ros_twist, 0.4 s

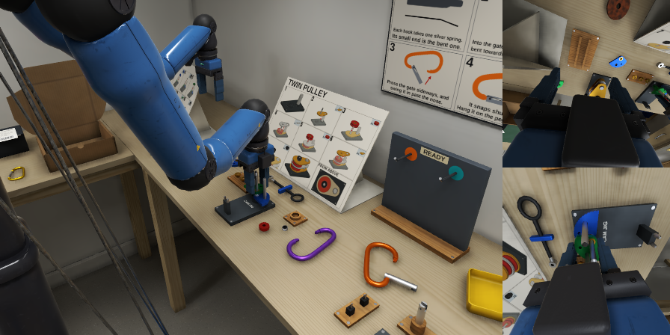R 509 9 54, 0 0 -100, -100 -1 0, 41. L 614 380 216, 0 0 -100, 0 -100 0, 94. Base. Camera -83 -731 652, 53 69 -49, 78 -63 -4

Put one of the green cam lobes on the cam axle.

right_twist: {linear: {x: 0.000, y: 0.000, z: -0.002}, angular: {x: 0.00, y: 0.00, z: 0.00}}
right_gripper: {position: 0.056}
left_twist: {linear: {x: 0.000, y: 0.000, z: 0.000}, angular: {x: 0.00, y: 0.00, z: 0.00}}
left_gripper: {position: 0.094}
cmd_vel: {linear: {x: 0.000, y: 0.000}, angular: {z: 0.000}}
